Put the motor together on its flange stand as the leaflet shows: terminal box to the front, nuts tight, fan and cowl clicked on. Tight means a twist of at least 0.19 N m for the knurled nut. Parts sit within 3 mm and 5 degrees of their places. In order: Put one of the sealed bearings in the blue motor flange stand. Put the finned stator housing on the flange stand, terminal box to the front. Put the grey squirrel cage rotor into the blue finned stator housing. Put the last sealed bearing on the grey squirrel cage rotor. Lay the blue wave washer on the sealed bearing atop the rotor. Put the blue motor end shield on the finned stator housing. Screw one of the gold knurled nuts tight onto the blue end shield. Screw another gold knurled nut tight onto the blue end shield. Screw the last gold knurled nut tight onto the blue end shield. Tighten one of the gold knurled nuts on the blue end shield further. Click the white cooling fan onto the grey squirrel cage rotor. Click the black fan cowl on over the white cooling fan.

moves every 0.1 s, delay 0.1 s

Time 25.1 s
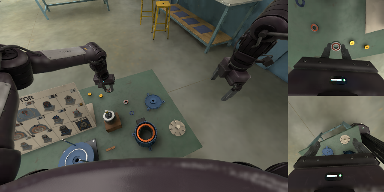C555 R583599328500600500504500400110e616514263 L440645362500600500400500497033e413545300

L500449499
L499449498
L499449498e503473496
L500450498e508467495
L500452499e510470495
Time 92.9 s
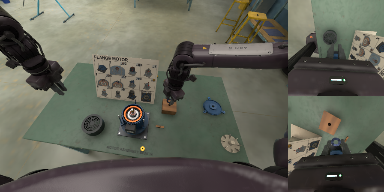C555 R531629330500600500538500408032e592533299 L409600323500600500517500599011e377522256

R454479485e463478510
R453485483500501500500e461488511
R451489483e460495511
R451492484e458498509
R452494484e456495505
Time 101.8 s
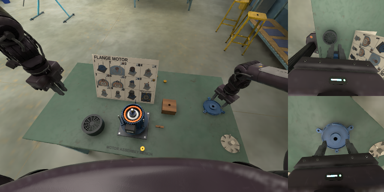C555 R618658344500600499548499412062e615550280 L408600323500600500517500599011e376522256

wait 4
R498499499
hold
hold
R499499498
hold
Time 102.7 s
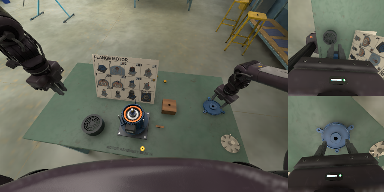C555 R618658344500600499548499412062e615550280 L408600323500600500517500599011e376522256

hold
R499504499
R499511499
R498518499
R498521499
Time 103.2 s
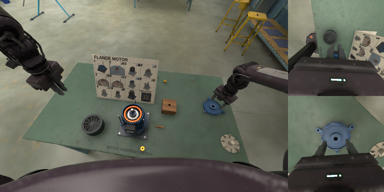C555 R617661344500600499548499412062e615551280 L408600323500600500517500599011e376522257

R498518498
R500513498
R500506499
R499501499
hold
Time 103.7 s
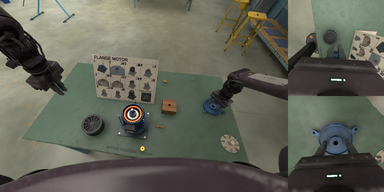C555 R617670343500600499548499412062e612556283 L408600323500600500517500599011e376522256

R500499498500500500475
hold
R500499499
hold
hold
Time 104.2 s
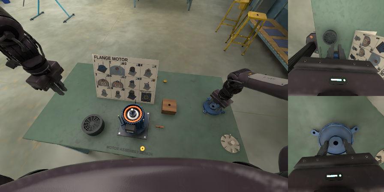C555 R617670343500600499548500412046e612556283 L408600323500600500517500599011e376522256

hold
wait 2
R498492499
R495484498
R483476496501501500500
R468471492
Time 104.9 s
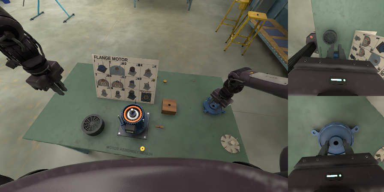C555 R616667343500600499548499412046e613554281 L408600323500600500517500599011e376522256

R459470491500501500500e504484494
R455472490
R453474489499502500500
R453474489
R454474490500501500500
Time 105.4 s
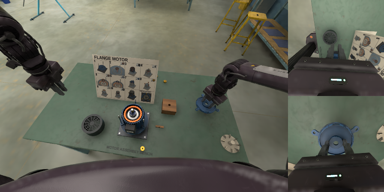C555 R594652339500600500546500411046e617547277 L408600323500600500517500599011e376522257

R454474489500501500500
R454474489e492491511
R454474489500501500500e489490514
R454474489e485489517
R453474490500501501500e483483518
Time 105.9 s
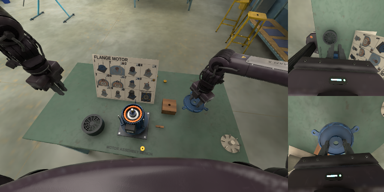C555 R569638333501600500544500410046e614543281 L408600323500600500517500599011e376522257

R454474489500502501500e477476520
R454474489e475476520
R454475489500501500500e471476520
R454475489e468476519
R454478489499501500500e467480518
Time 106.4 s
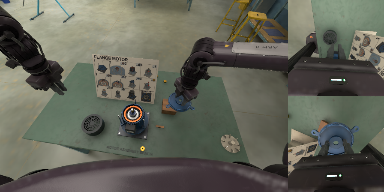C555 R544625328500600500542500409046e602531291 L408600323500600500517500599011e377522256

R452482489e463479517
R450488488500501501500e460484517
R449492488e459493517
R450496488500502500500e458499517
R449497488e455501515
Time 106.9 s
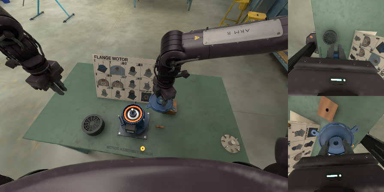C555 R517616322500600500540499408046e583521300 L409600323500600500517500599011e377522256

R449498488500501501500e455502512
R451498488500501501500
R459498489
R469499492e468498501
R483501495e479494498
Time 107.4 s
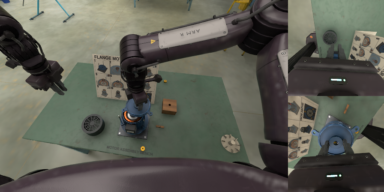C555 R490616316501600499538499407046e559522306 L409600323500600500517500599011e377522256

R494503497501501500500e488495498
Re495498499
R501499499500500501500
hold
hold
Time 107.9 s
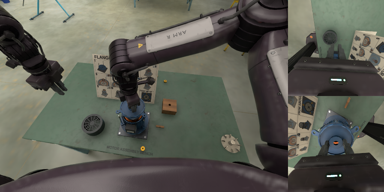C555 R485617315500600500537500407046e553520305 L409600323500600500517500599011e377521257

R501499499
hold
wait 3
R502499499
R503499499
hold
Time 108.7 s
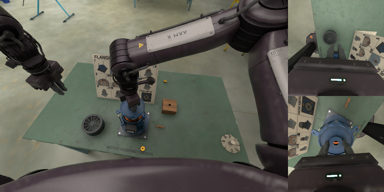C555 R485617315500600500537500407046e554520305 L409600323500600500517500599011e377522256

hold
hold
R500503499
R498508499
R499512499
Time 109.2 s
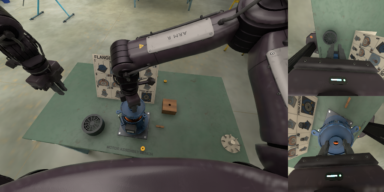C555 R485619315500600500537500407046e554521305 L409600323500600500517500599011e377522257

R500514498
R500515498
R501517499
R501518499
R501517499
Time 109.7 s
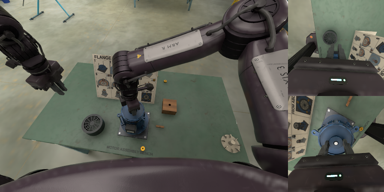C555 R484628315500600500537500407046e552526307 L409600323500600500517500599011e377522257

R501512499
R501507499e494502500
R501503499
hold
hold
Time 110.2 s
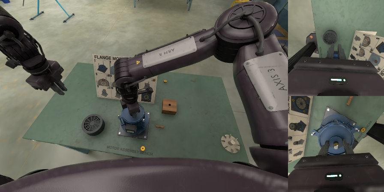C555 R484633315500600500537500407046e550529308 L409600323500600500517500599011e377522257

hold
R501499499
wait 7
R501499499500500500514
R501500499500500500511
R502501499
hold
hold
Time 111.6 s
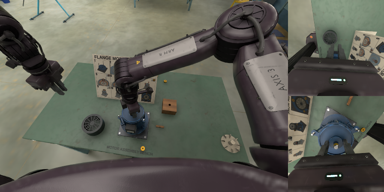C555 R484633315500600500537500407055e550529308 L409600323500600500517500599011e377522257

hold
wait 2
R501493499
R501486499
R501476499
R501470498
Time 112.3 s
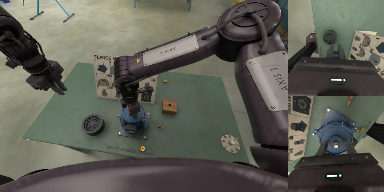C555 R484630315500600499537500407057e551527307 L409600323500600500517500599011e377522257

R501474498
R501482499
R501491499
hold
hold
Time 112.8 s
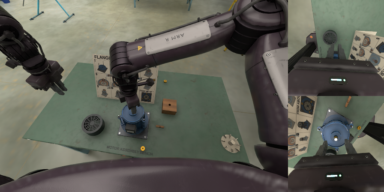C555 R484619315500600500537500407057e553522306 L409600323500600500517500599011e377522257

hold
hold
B500498506
R501499499 B501495517
B503491530
B504488541
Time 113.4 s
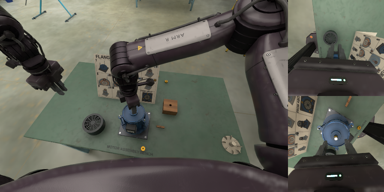C555 R484619315500600499537499407057e553522306 L409600323500600500517500599011e377522257

B505485551
B506483560
B507481567
B507479572
B507479574
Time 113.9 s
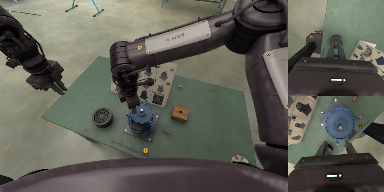C555 R484619315500600499537500407057e553522306 L409600323500600500517500599011e377522257

B507479575
B507479574
B507479572
B507481567
B506483559
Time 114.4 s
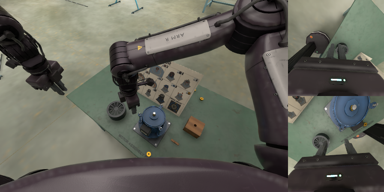C555 R484619315500600499537499407057e553522306 L409600323500600500517500599011e377522257

B505485550
B504488541
B503492530
B501495517
hold
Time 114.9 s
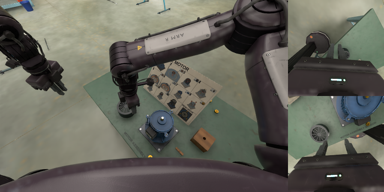C555 R484619315500600499537499407057e552522306 L409600323500600500517500599011e377522257

hold
hold
hold
R508498501500498500485
R518495504500496500500
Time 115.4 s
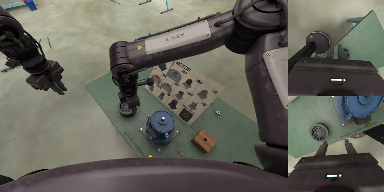C555 R484619315500600499537500407057e553522306 L409600323500600500517500599011e377522257

R531492507500492500500
R542489511500489500500
R549487513500488500500
R552487513500487500500e540488486
R551487514500487500500e539487483
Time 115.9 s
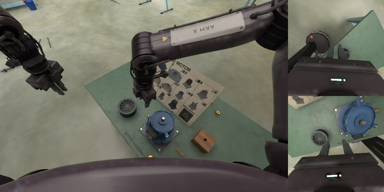C555 R502615320500600500552500414042e569518303 L409600323500600500517500599011e377522257

R550487514500487500500e536490482
R550487513500487500500
R551487514500487500500
R552487514500486500500
R552487514500486499500e524495480
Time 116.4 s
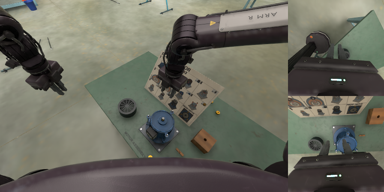C555 R529608328499600499571500430042e590513292 L409600323500600500517500599011e377522256

R551487513500487499500e520495481
R551488514500487500500e518497482
R551490514500487500500
R551491514500487499500
R552493514501486499500
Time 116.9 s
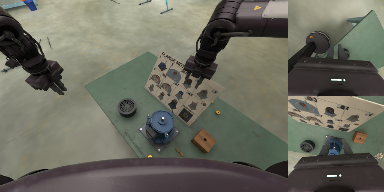C555 R557601337499600499587500450042e603511281 L408600323500600500517500599011e377522257

R552496514501486500500
R552498514500487500500e504500496
R552499514500487499500e502503500
R551500514501486499500e503508503
R551504513500486500500e501509506
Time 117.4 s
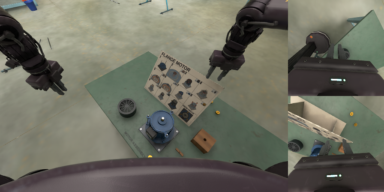C555 R586599345500600499596500474042e608513276 L408600323500600500517500599011e377522257

R548511513500486500500e500513510
R544522512500485499500e501521513
R536534509501485499500e504529514
R528543507501486500500e504534514
R522548505501486500500e502536514
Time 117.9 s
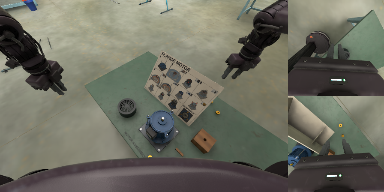C555 R610609352500600499600500501042e610522280 L408600323500600500517500599011e376522256

R518550504501487500500e498534515
R511551502501492500500e497535513
R504551500501496499500e497536510
R500552499
R499550499
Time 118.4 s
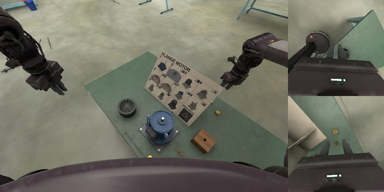C555 R619637355500600499598500520042e610541285 L408600323500600500517500599011e376522256

R498542499
R499531499
R499518499
R499509498
R499503499
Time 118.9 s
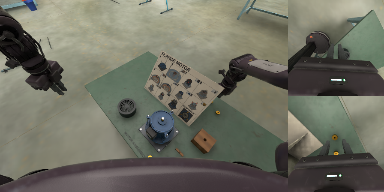C555 R619658354500600499598500520042e606552289 L408600322500600500517500599011e376522256

hold
hold
hold
hold
hold
R500499498
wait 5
R498498499
hold
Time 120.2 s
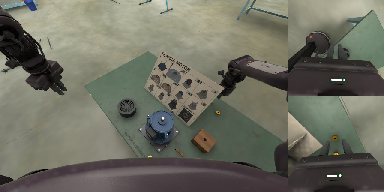C555 R619659355500600500598500520042e606553289 L408600323500600500517500599011e376522256

hold
R499499498
hold
R500500498
R499505498
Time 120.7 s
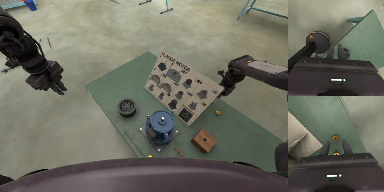C555 R618659355500600500598500520042e606553289 L408600323500600500517500599011e376522256

R498510498
R498517497
R498521497
R499519497
R499513498
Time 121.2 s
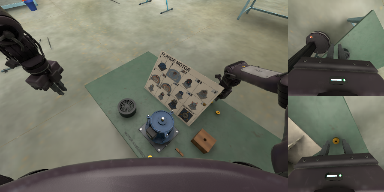C555 R618668354500600500598500520042e604557291 L408600323500600500517500599011e376522256

R500506498
hold
hold
R499498499500500500474
hold
hold
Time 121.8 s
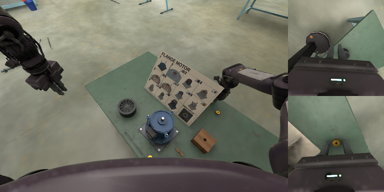C555 R617670354500600500598500520042e603560291 L408600323500600500517500599011e376522256

hold
R500499498
hold
hold
hold
R500491499
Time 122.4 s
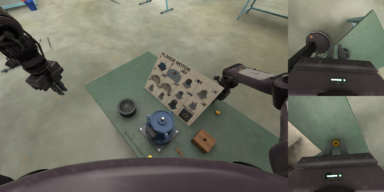C555 R618670354500600500598500520024e603560291 L408600323500600500517500599011e376522256

R500481499
R500467499
R500454498
R499447498
R499446498
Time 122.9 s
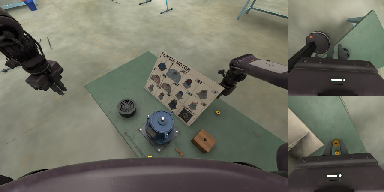C555 R618654354500600500598500520024e608551288 L408600322500600500517500599011e376522256

R499447499
R500450500
R500462499
R499477498
R499489498
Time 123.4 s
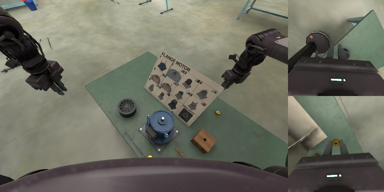C555 R618630354500600500598500520024e612539283 L408600323500600500517500599011e377522256

R500496499
hold
hold
B500500499
B497504489
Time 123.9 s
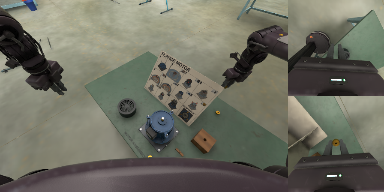C555 R618628354500600500598500520024e612538283 L408600323500600500517500599011e376522256

B493509472
B489514456
B487517449
B487516452
B491512465
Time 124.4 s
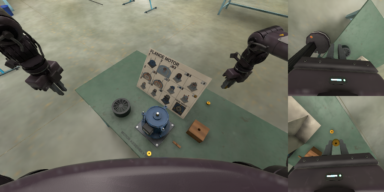C555 R618628354500600500598500520024e612538285 L408600322500600500517500599011e376522254

B496505484
hold
hold
hold
hold
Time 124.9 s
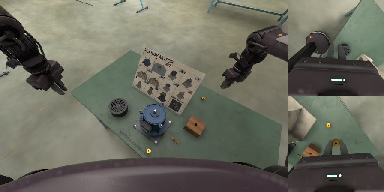C555 R618629354500600499598500520024e612539282 L408600322500600500517500599011e376521256

hold
hold
hold
hold
hold
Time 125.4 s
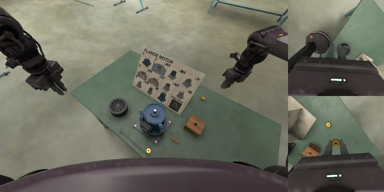C555 R618628354500600500598500520024e612539283 L408600323500600500517500599011e377522257

R495494497500499500500
R488488495500497500500
R479479493500495500500
R471472490500493500500
R466467489500492500500e500481494
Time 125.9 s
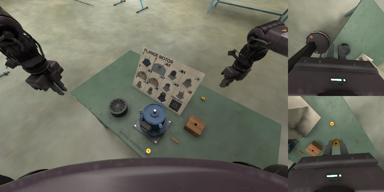C555 R611622352500600500597500525024e613536281 L408600322500600500517500599011e376522256

R463466489500492500500e497479497
R462465489500492500500e494476499
R463467489499491500500e491473499
R460472487499491501500e489476502
R456479486499491501500e488478502
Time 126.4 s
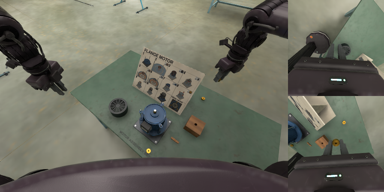C555 R591604347501600500591499541024e613525277 L408600323500600500517500599011e377522257

R454490486500491500500e488484505
R453500485500491500500e489492509
R452507486500491501500
R454513486500491501500
R454515486500491501500
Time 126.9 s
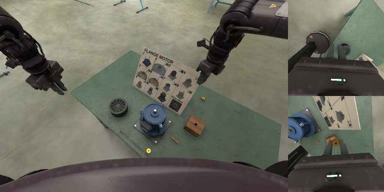C555 R565602340501600500583500556024e608518280 L408600323500600500517500599011e377522257

R454516486500491501500
R455516486500492500500
R455516486500492500500e476500521
R455516486500491501500e473500521
R457515486500491501500
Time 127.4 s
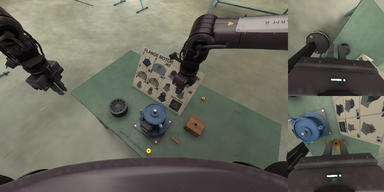C555 R540612332501600500573500569024e598518290 L409600323500600500517500599011e377522256

R464513488500493500500
R474511491500495500500
R486508495
R496506497500499501500
R500503498
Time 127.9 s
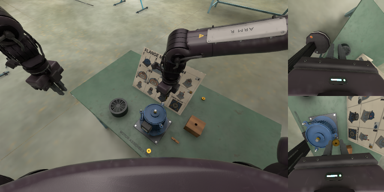C555 R525618328501600499565500576024e587520298 L409600323500600500517500599011e377522256

hold
R501499499
hold
hold
hold
hold
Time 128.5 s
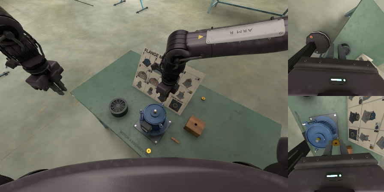C555 R525619328500600499565500576024e587521298 L409600323500600500517500599011e377522256

hold
hold
R503500499
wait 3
R500505499
R499510499
